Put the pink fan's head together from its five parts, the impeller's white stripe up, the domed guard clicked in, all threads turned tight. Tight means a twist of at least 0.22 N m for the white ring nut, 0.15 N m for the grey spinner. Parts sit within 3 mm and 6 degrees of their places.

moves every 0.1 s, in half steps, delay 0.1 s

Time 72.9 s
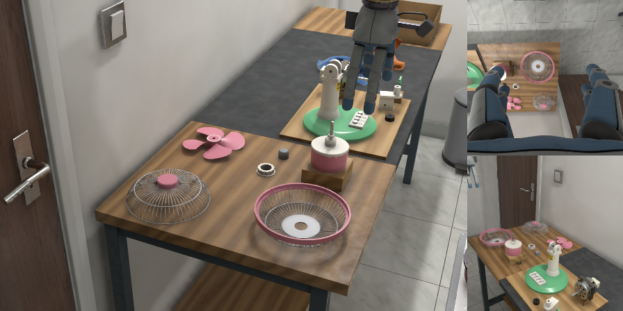C531 R559610491499600500459500409126t518426647i518574647m482574647r482426647e648545458

hold
R502510504499502502500t500504500i500496500m500496500r500504500
R501524511496504502500t500507500i500493500m500493500r500507500
R503552525492510504500t500510500i500490500m500490500r500510500
R503584541485518506500t500510500i500490500m500490500r500510500
R506608553480528512500t500508500i500490500m500490500r500510500
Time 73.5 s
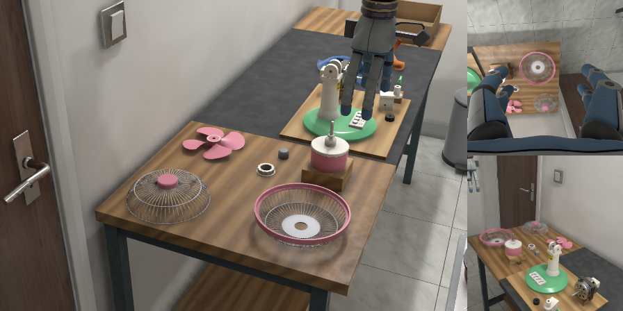C531 R559618495497600496455495411113t518435647i518564647m482564647r482436647e647545457

R507618559476534514500t500506500i500490500m500490500r500510500
R510622559475538519500t500505500i500489500m500489500r500511500
R507626559474540523500t500506500i500489500m500489500r500511500
R507624559476540524500t500507500i500489500m500489500r500511500
R507624559477540526500t500508500i500489500m500489500r500511500
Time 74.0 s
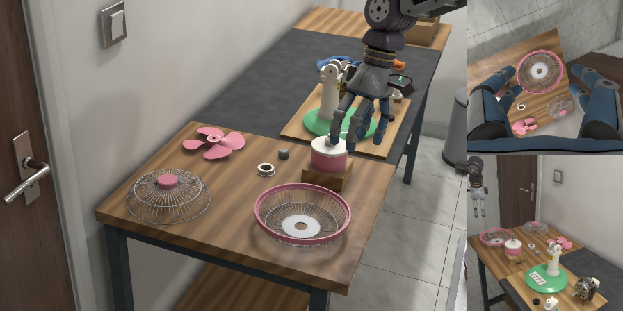C531 R561652511475594476431465436083t518447647i518547647m482547647r482453647e632544465

R508618557481536524500t500508500i500489500m500489500r500511500
R508612555487532520500t500508500i500489500m500489500r500511500
R505592545492522517500t500508500i500488500m500488500r500511500
R505564529497514510500t500508500i500488500m500488500r500512500
R503534515499508504500t500509500i500488500m500488500r500512500
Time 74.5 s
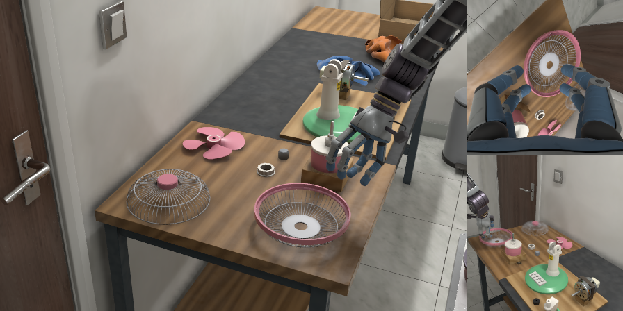C531 R562676523455585474426448458057t518459647i518532647m482532647r482468647e620547486

R501514506t500510500i500494500m500494500r500506500
Rt500511500i500495500m500495500r500505500
Rt500511500
Rt500506498i500490497m500490497r500510497
Rt500520493i500470487m500470487r500530487
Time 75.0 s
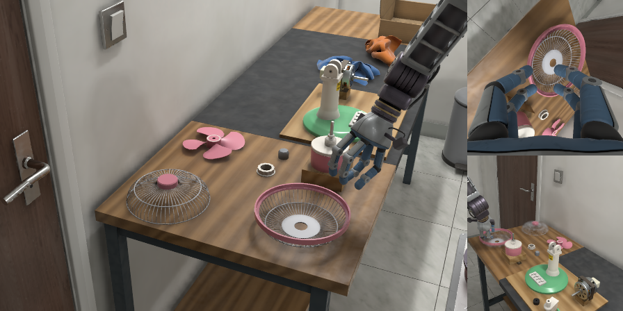C531 R562679524453585475425447460029t518476647i518520647m482520647r482479647e618549490

Rt500503500i500501500m500501500r500499500
hold
hold
R498510506
R496526518
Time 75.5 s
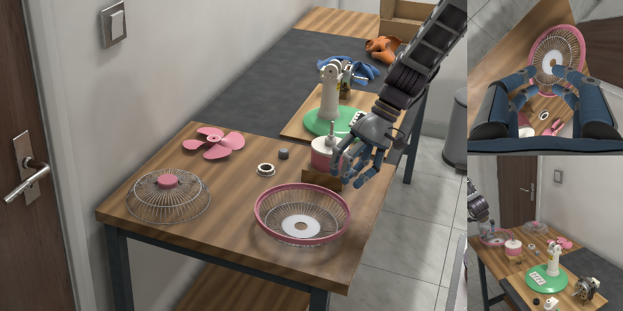C531 R562679524453585475425447460024t518479646i518520646m482520646r482480646e618549490

R497548523
R497564523
R498566516
R499554507
R500534500
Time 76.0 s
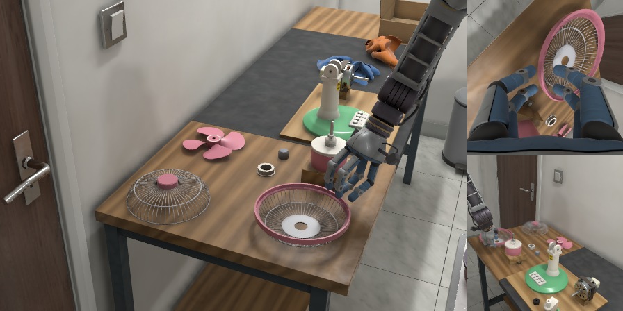C531 R562692529454585475425447460026t518479647i518521646m482521646r482479646e612554504

hold
hold
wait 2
Rt500502500i500498500m500498500r500502500
Rt500505500i500495500m500495500r500505500
hold
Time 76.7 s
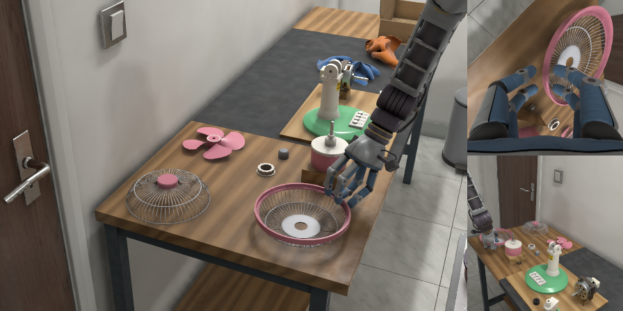C531 R562695529454585475425447460024t518480647i518520646m482520646r482480646e610556507

Rt500505500i500495500m500495500r500505500
Rt500505500i500495500m500495500r500505500
Rt500505500i500495500m500495500r500505500
Rt500505500i500495500m500495500r500505500
Rt500505500i500495500m500495500r500505500
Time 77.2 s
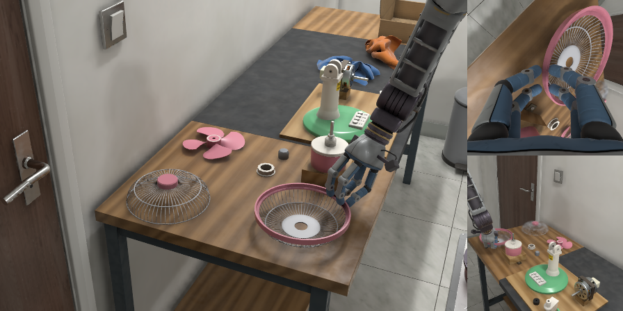C531 R562695529454585475425447460007t518489647i518512647m482512647r482488647e610556507

Rt500505500i500495500m500495500r500505500
Rt500501500i500499500m500499500r500505500
Rr500505500
Rt500507497i500489495m500490495r500508496
Rt500515493i500477489m500478489r500519489
